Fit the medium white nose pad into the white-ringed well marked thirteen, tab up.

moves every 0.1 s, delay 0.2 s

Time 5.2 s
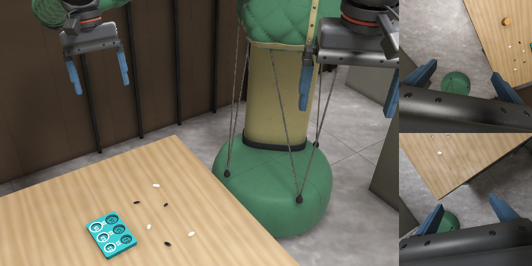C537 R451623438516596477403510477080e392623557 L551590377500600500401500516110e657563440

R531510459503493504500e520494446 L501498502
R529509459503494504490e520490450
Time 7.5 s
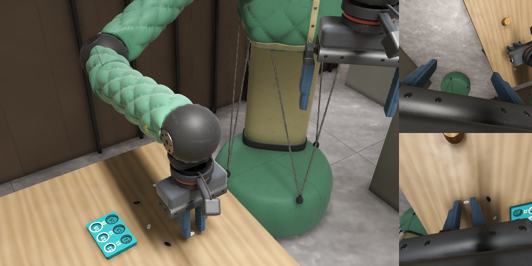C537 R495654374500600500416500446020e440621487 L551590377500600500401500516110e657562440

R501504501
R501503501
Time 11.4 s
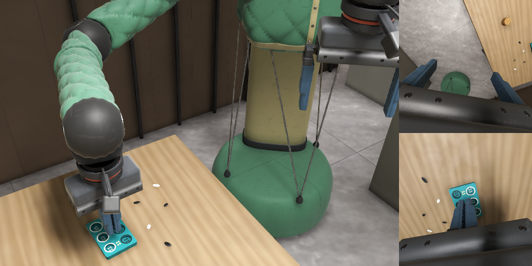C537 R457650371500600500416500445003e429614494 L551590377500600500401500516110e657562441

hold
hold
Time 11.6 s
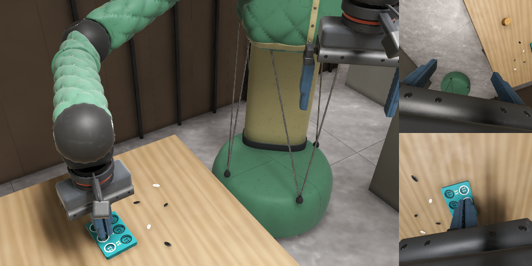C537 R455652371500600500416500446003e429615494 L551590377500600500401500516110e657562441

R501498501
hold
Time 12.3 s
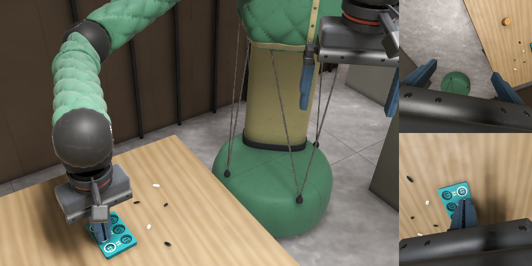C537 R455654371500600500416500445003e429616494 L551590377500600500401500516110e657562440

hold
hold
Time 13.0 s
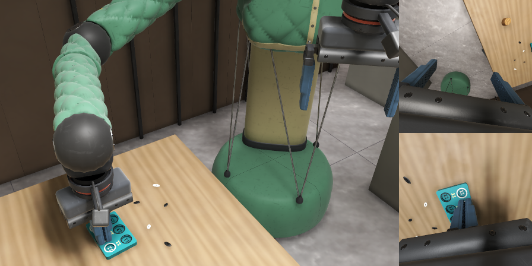C537 R455655371500600500416500445014e429616495 L551590377500600500401500516110e657562441

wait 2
R501493501
R501487501500500500508
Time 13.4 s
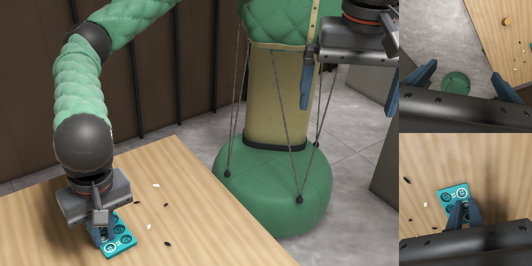C537 R455655371500600500416500445014e429616495 L551590377500600500401500516110e657562440

R501478501
R501471501500500500517e506486490
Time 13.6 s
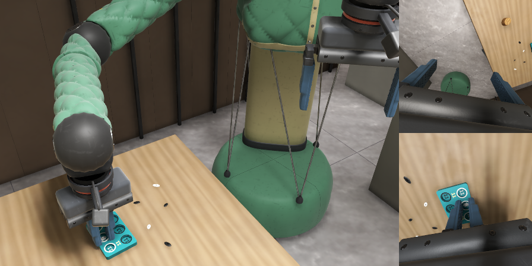C537 R455653371500600500416500445014e429615494 L551590377500600500401500516110e657562440

R501464501
R502464501500500500526
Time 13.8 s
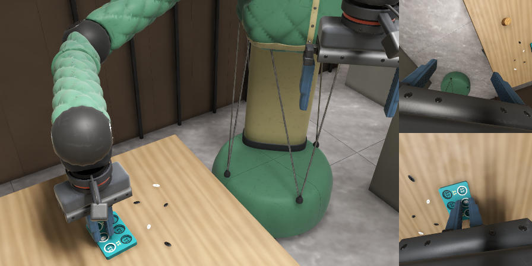C537 R455647371500600500416500445014e428612494 L551590377500600500401500516110e657562441

R502473501
R501483501
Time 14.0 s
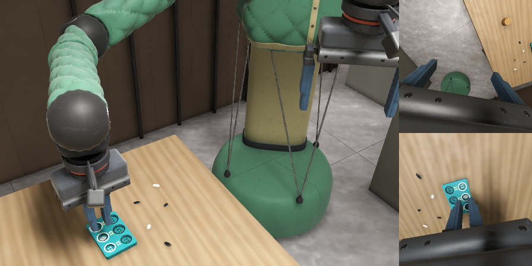C537 R455639371500600500416500446039e428609493 L551590377500600500401500516110e657562441

R501490501
hold
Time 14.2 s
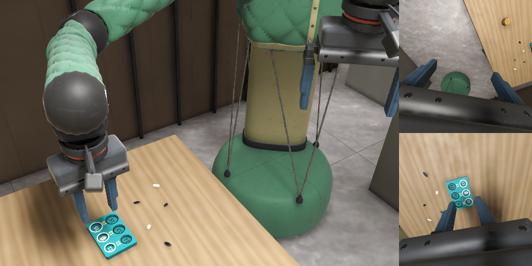C537 R455636371500600500416500445040e428607492 L551590377500600500401500516110e657562441

hold
hold
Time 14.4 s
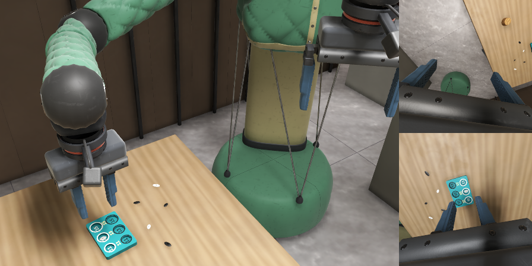C537 R455635371500600500416500445040e428607492 L551590377500600500401500516110e657562440

hold
hold
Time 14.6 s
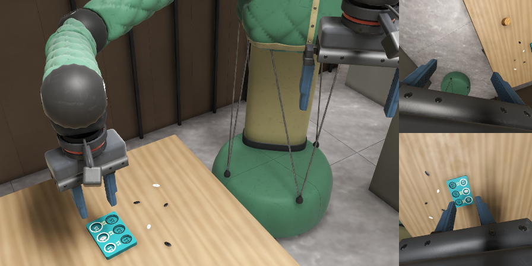C537 R455635371500600500416500445040e428607492 L551590377500600500401500516110e657562441

hold
hold
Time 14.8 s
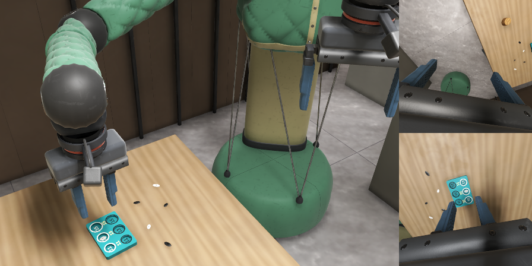C537 R455635371500600500416500445040e428607492 L551590377500600500401500516110e657562441

hold
hold
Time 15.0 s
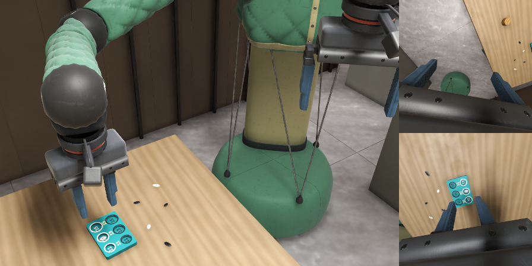C537 R455635371500600500416500445040e428607492 L551590377500600500401500516110e657562441

hold
hold
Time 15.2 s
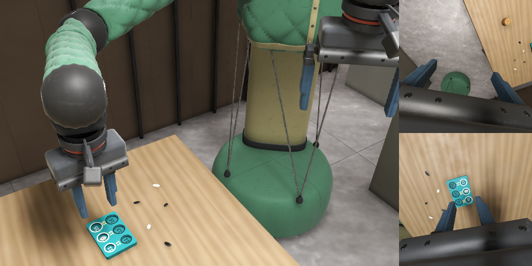C537 R455635371500600500416500445040e428607492 L551590377500600500401500516110e657562441

done
